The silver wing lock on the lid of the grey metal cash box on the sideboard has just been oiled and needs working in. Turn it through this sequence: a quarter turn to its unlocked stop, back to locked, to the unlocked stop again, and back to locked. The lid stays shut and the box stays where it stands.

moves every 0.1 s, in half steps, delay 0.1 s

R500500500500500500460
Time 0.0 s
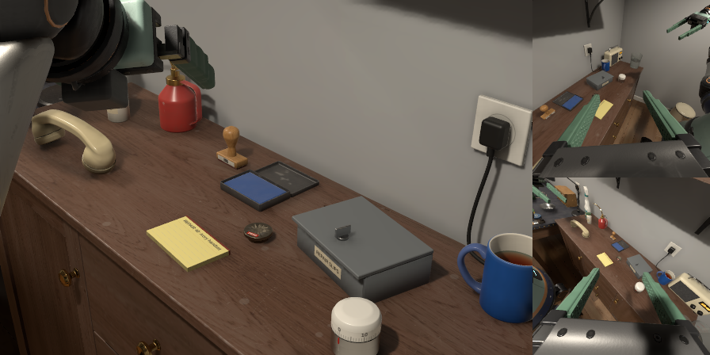C528 R475550384515553583599487490080e444578302 L410566482583536457462480410080e334609523

R504514504499504501460
R509538513497508503460
R516562526496512504461
R523582536494518505500
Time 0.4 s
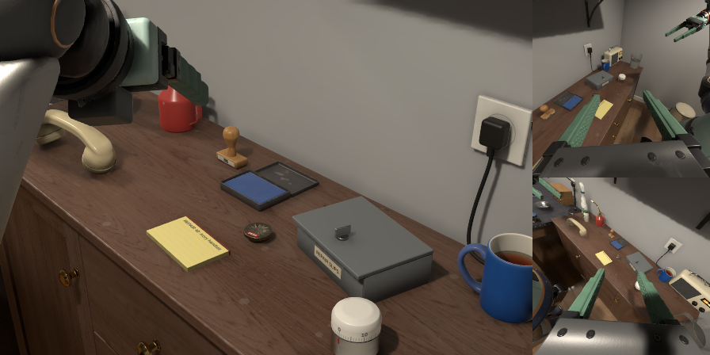C528 R477556386518555582598488487056e443579301 L410566482583536457462480410080e334609523

R526590546493520507500
R528590551493520507500
R530588556493522507500
R532582561493522507500
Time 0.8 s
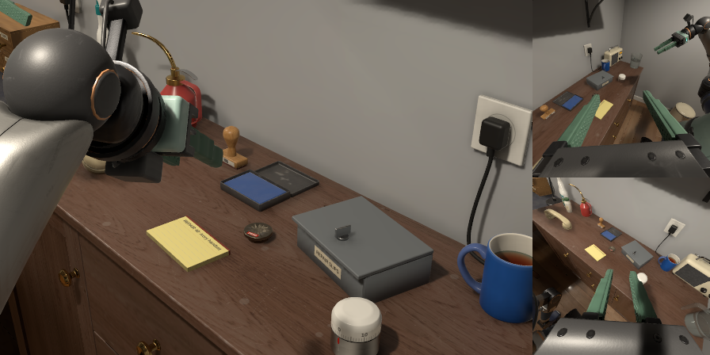C528 R483575396527560575596492472030e439580299 L410566482583536457462480410080e334609523

R533574565493520507500
R533564565491518505500
R530554562494516505500
R529542555497516506500e601598592
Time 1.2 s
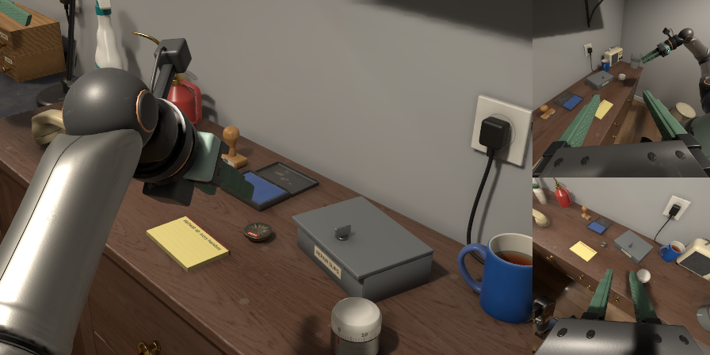C528 R490591411534566567591494459030e452581306 L410566482583536457462480410080e333609523

R529534552497516503500e580584595
R527532556496516501500e561560596
R533538568494518505500
R539542581493520507500
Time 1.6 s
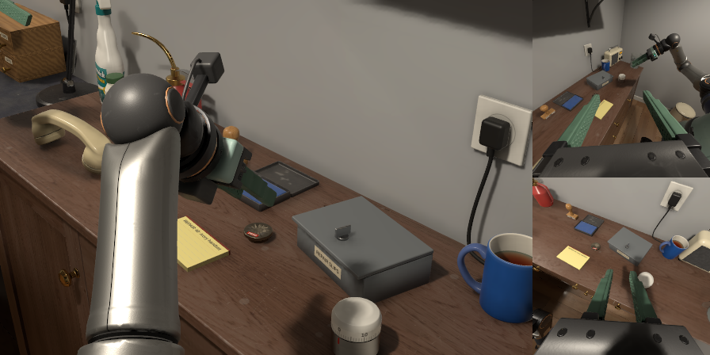C528 R498600425539570560585497447030e473601332 L410566482583536457462480410080e333609523

R545542587491520505500
R546542585493522504500
R548546581494522505500
R548550576494520505500
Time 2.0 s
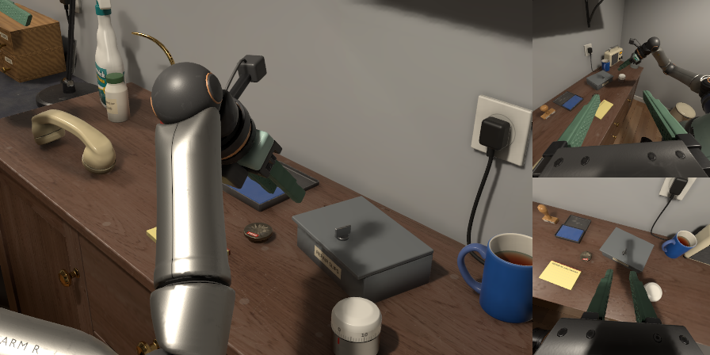C528 R506609441544575550577497436030e478606351 L410566482583536457462480410080e333609523

R546552561494518505500
R541548547496516504500
R531538528497512503500
R519528515499506501500
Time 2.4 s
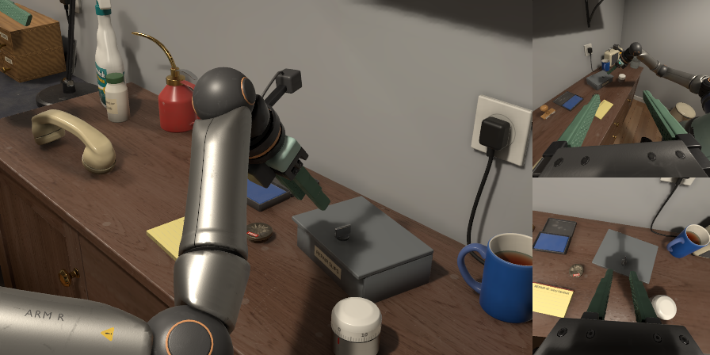C528 R516619453547579540568497427030e479608367 L410566482583536457462480410080e333609523

R511516506499504501500
hold
R501500501
R500500500
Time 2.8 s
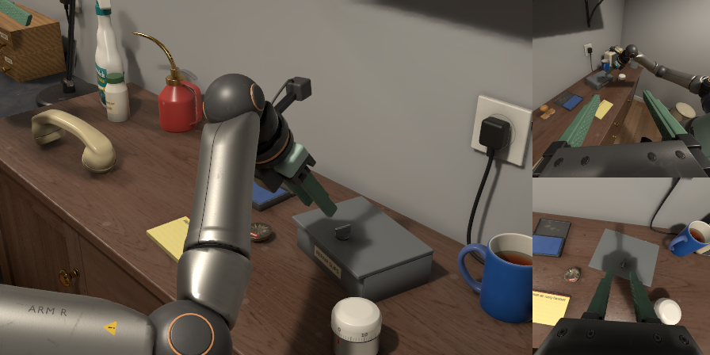C528 R518622455547579538566497425030e479609370 L410566482583536457462480410080e333609523

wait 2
R503502500
R514512506495504507500
R526522514491508517500
R530526518488512525500
R529530517485516528493
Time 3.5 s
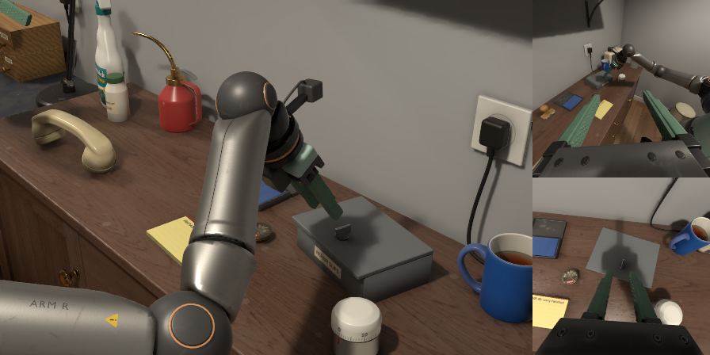C528 R521625456541585533563499423030e479606378 L410566482583536457462480410080e333609523

R522530515483516529500
R516532512483516529487
R512530508486516526500
R508530503486514524500
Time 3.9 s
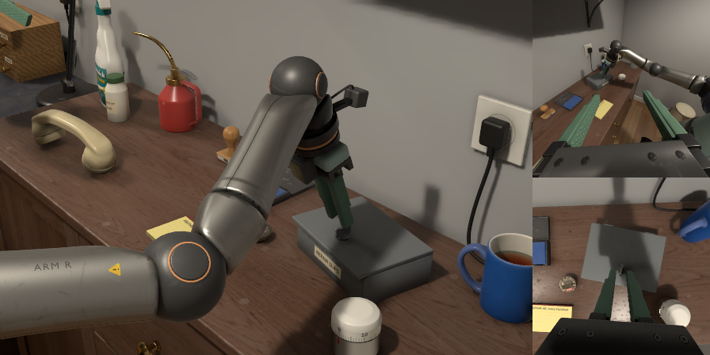C528 R526632459524595518553503415016e475598393 L410566482583536457462480410080e333609523

R504524502491510517500
R504516502494506508500
R504508499
hold
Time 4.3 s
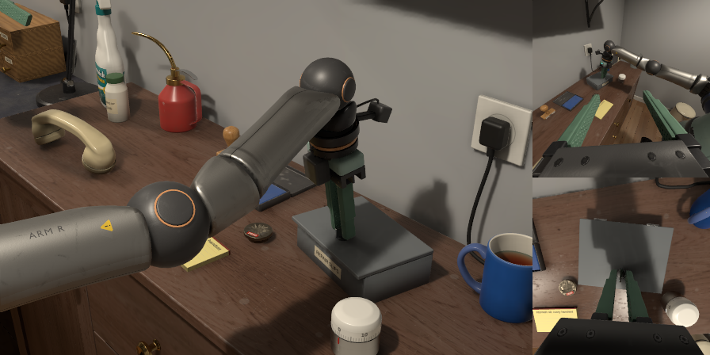C528 R527636460514598512548503412016e472594401 L410566482583536457462480410080e333609523

hold
R501500499500500500484
R500500500
hold
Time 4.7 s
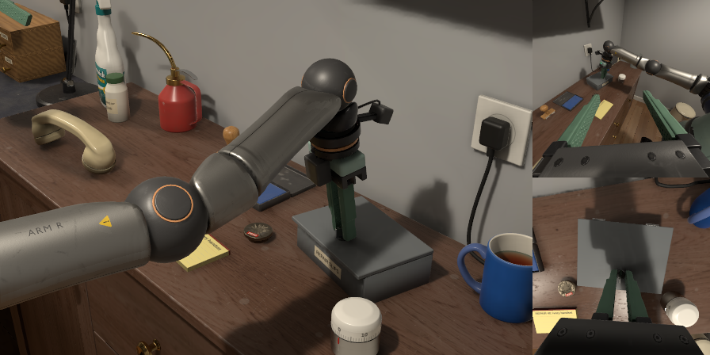C528 R527636460514598511548503412006e472593401 L410566482583536457462480410080e333609523

hold
hold
hold
R500512500
R500520500
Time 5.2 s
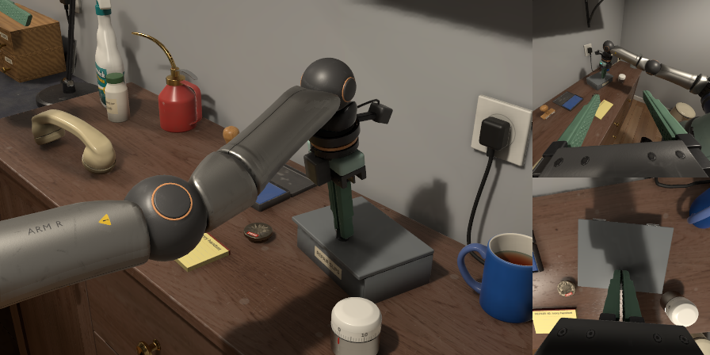C528 R527636460515598511548502412003e471593401 L410566482583536457462480410080e333609523

R500526500501494501500
R500530500500486500500
R500532500497474500500
R500534500496462498500
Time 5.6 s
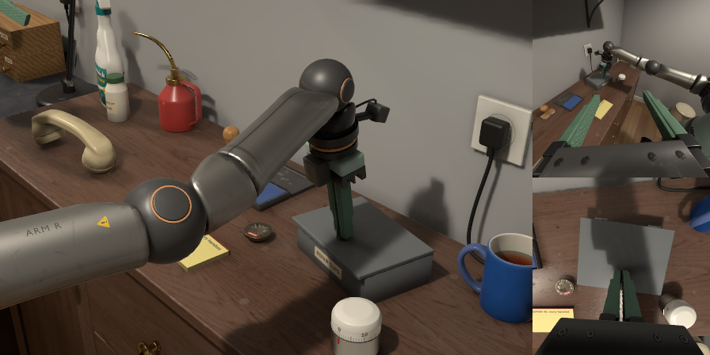C528 R527636460516598512556501417003e472594401 L409566482583535457462480410080e333609523

R500534500490442495500
R500534500488422492500
R499534501483408491500
R499534499481400488500
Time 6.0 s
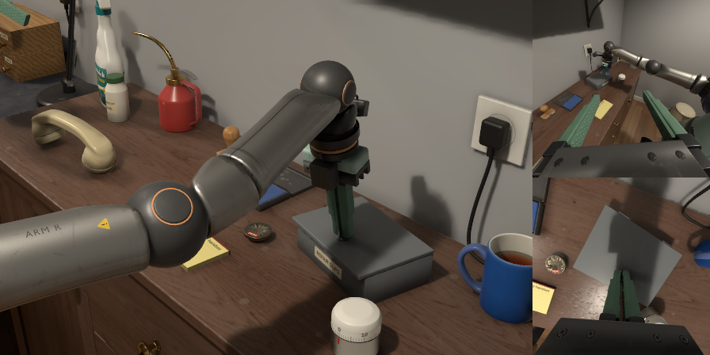C528 R526636460515598514585494448004e472594399 L409566482583536457462480410080e333609523

R497534500479398486500
R499532499482400487500
R499532499484412488500
R499532499486430491500
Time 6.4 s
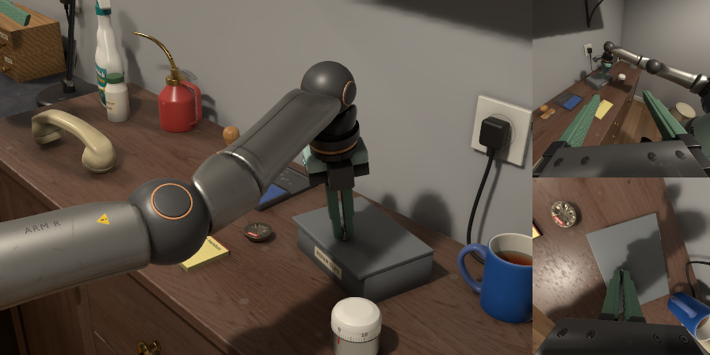C528 R526637460514598513595483525005e473593399 L410566482583536457462480410080e333609523

R499532499489450494500
R499532499492468497500
R499532499494482497500
R499532499496490498500
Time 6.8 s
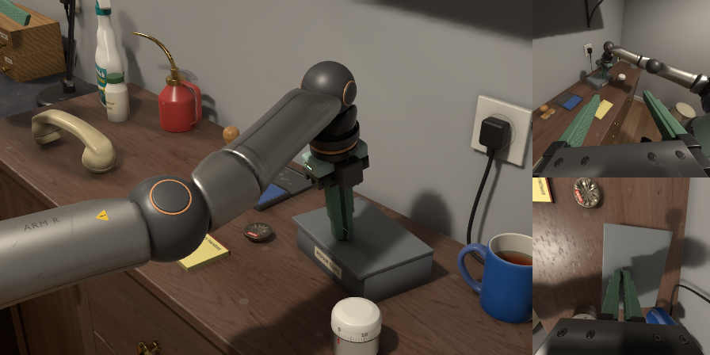C528 R526637460514598513586482547006e473592399 L410566482583536457462480410080e333609523

hold
hold
R499532499499510501500
R499532499501530504500
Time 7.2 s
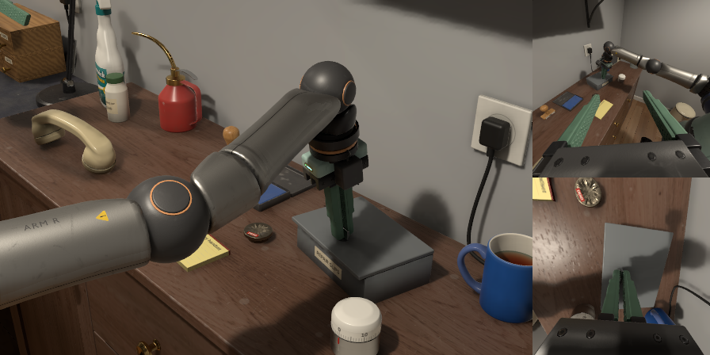C528 R526637460515598512587481546006e473592399 L410566482583536457462480410080e333609523

R500532500505558509500e500524500
R501532499512584513500e500526500 Le503500500
R501532499515598513500
R503532500515606513500
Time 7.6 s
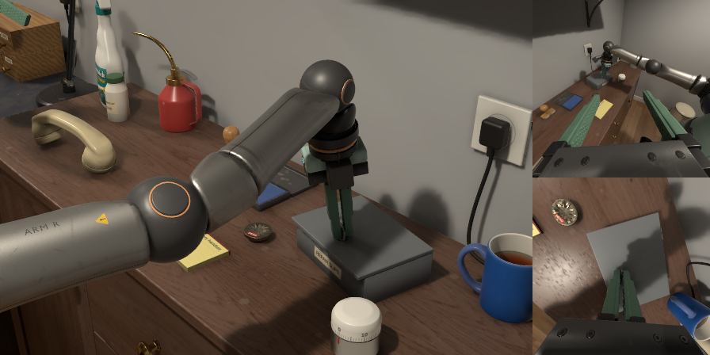C528 R526637460514598512599486503005e472593400 L410566482583536457462480410080e334610523

R503532500515610513500
R503532500514608515500
R503532500511594512500
R501530499508576509500
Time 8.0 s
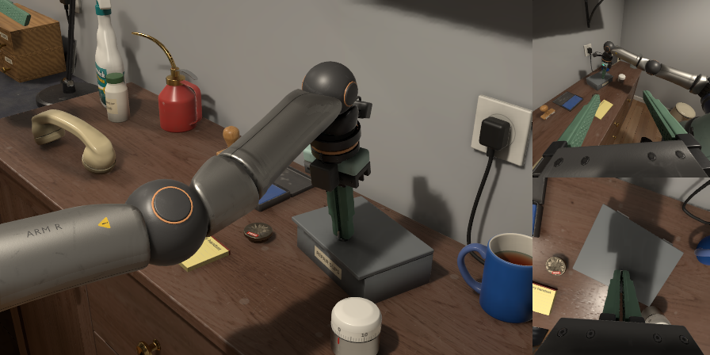C528 R527637460515598512568499427003e472594400 L410566482583536457462480410080e334609523

R500530500507554507500
R500530500504534507500
R500530500504520507500
R500530500503508506500
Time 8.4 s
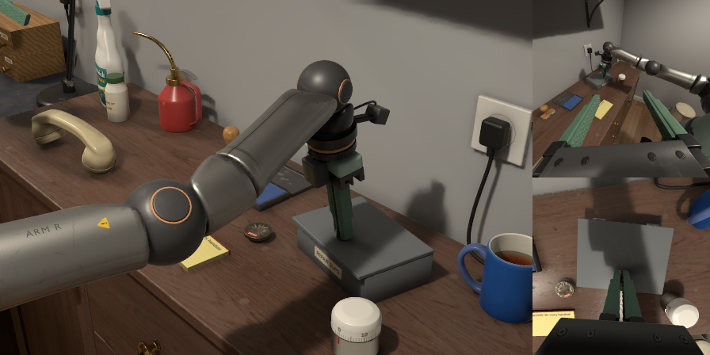C528 R527637460517598510546502411004e472594401 L409566482583536457462480410080e334609523

R500530500501492504500
R500530500499472501500
R500530500493442498500
R499530501488416492500
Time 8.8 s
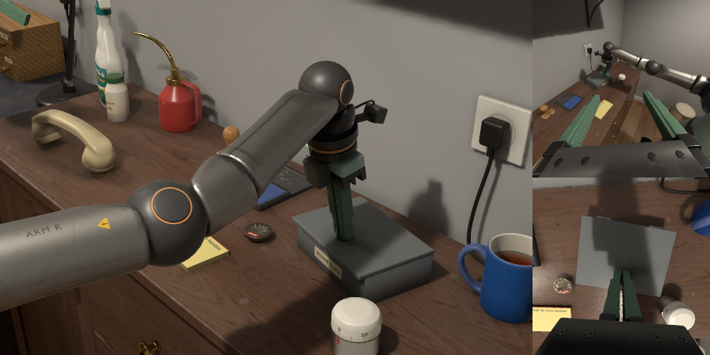C528 R527637460516598512559500419003e472594400 L409566482583536457462480410080e334609523

R499530501484402488500
R497530500481392485500
R497532500479390484500
R499532499481392485500
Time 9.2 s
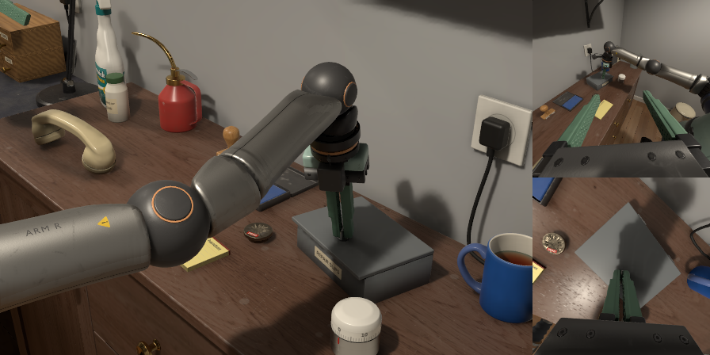C528 R526637460514598513599487489005e473593399 L410566482583536457462480410080e334609523

R499532499484408488500
R499532499485426489500
R499532499488448492500
R499532499492466494500
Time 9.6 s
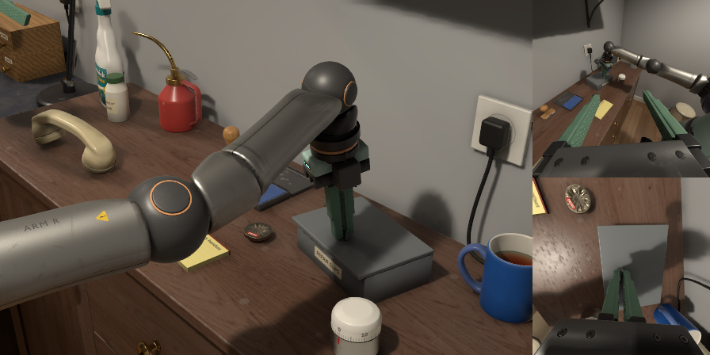C528 R526637460514598513590482539006e473592399 L410566482583536457462480410080e334609523

R499532499494480497500e500524494
R499532499496492498500
R499532499499508501500
R500532500501528504500
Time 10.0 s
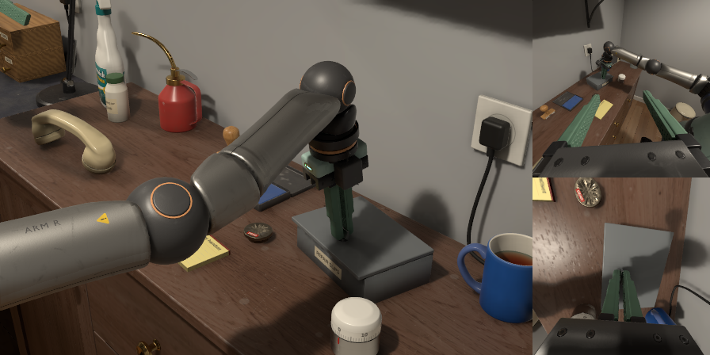C528 R526637460514598512587482546005e473593399 L410566482583536457462480410080e334609523

R500532500507558507500
R503532500511584512500
R503532500515600513500
R503532500516608515500
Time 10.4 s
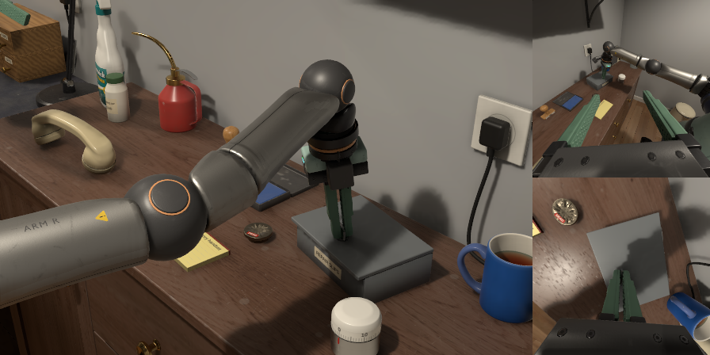C528 R526637460514598511599486503005e472593401 L409566482583536457462480410080e334609523

R503532500516612515500
R503532500514608512500
R503532500509592510500
R501530499508576509500
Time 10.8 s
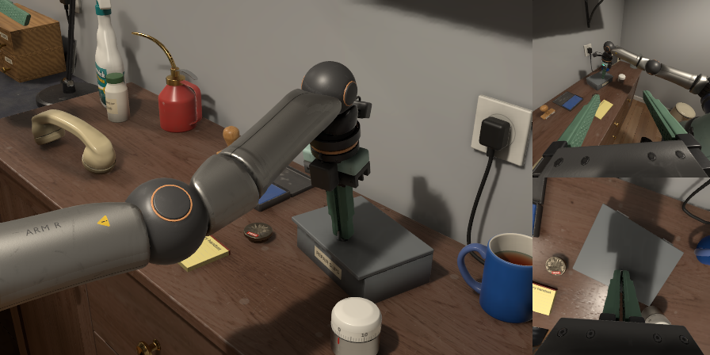C528 R527637460515598512568499427004e472594400 L410566482583536457462480410080e334609523

R500530500507554507500
R501530499505534509500
R500530500504520507500
hold
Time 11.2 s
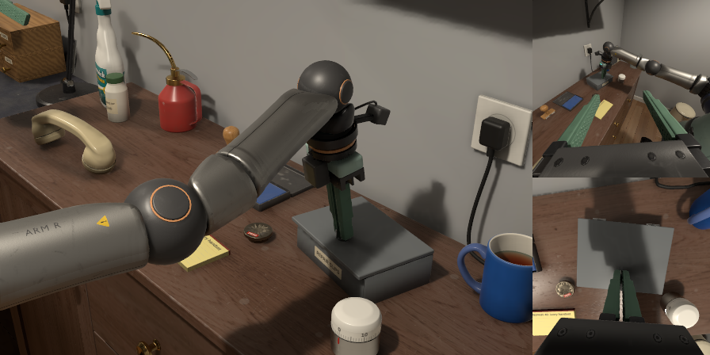C528 R527637460516598511547502412004e472594400 L409566482583536457462480410080e334609523

R500530500503506506500
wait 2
R500516500503502506500
R500506500501500504514
R500502500501500504500
hold
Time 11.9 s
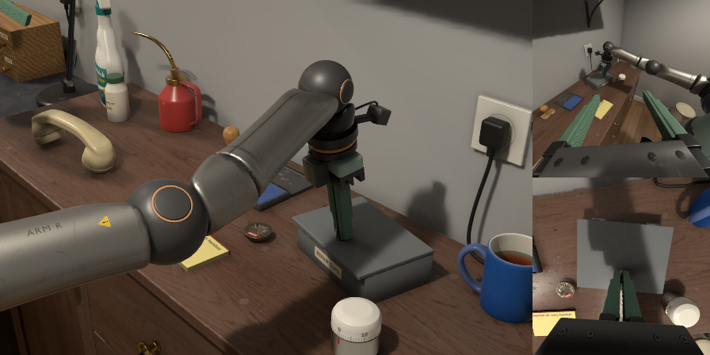C528 R527637460516598510547502412008e472594401 L410566482583536457462480410080e334609523

hold
R500498500503500500500
R496482498503500497500e506510483
R492464494506500495540e514514471
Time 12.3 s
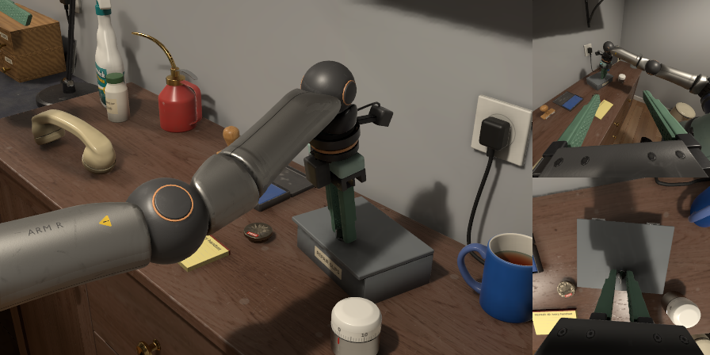C528 R527637460515598512547503412018e473594399 L410566482583536457462480410080e334609523

R485448489512500489540e522526450
R481440482516500482540e527530435
R473438476518500481540e523528424
R463440472519500480535
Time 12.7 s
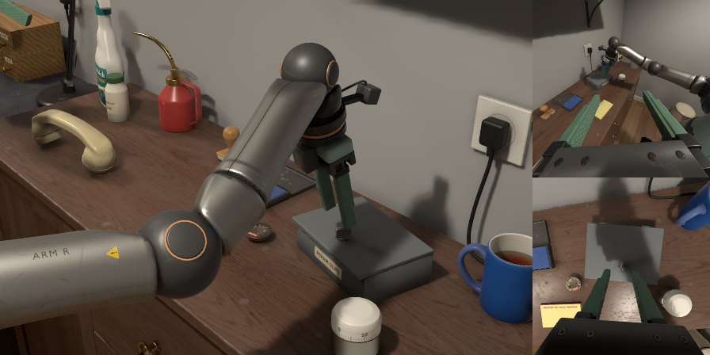C528 R523625457525594521547506412049e478600386 L410566482583536457462480410080e334609523

R457446469521498478500
R456450464521498478500
R456458464518500481500
R459466467515500484500
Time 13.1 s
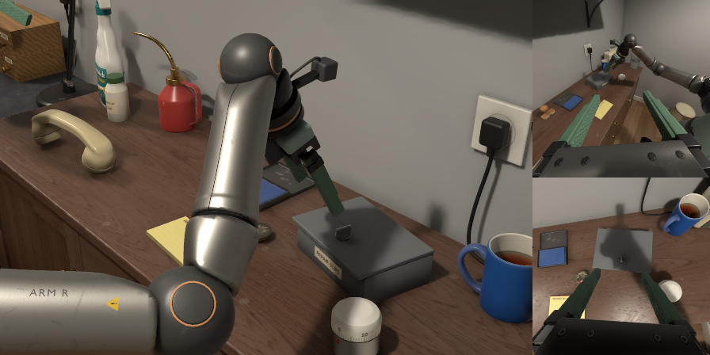C528 R515614451539586533549511414079e480604374 L410566482583536457462480410080e334609523

R468476475512498489500
R477484483507498493500
R488492492504500496500
R496498498
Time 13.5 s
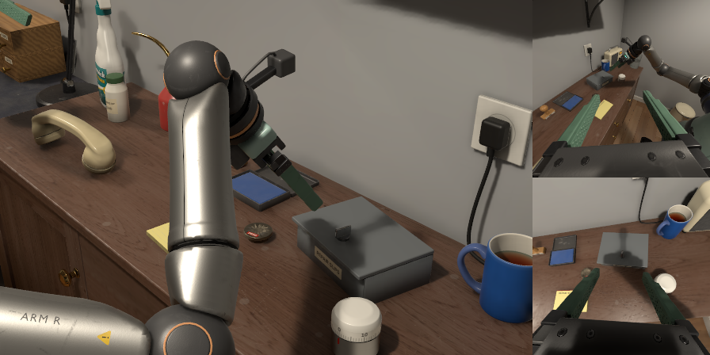C528 R508608445548578541551514415079e480606364 L410566482583536457462480410080e334609523

hold
R500500500
hold
hold
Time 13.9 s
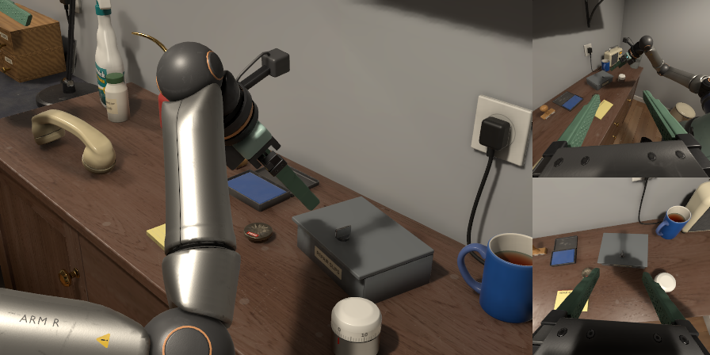C528 R508608445548578541550514415079e480606364 L410566482583536457462480410080e334609523

hold
hold
hold
hold
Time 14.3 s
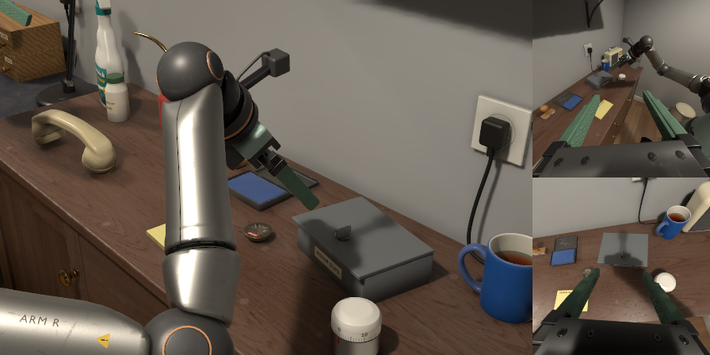C528 R508608445548578541550514415079e480606364 L410566482583536457462480410080e334609523

done
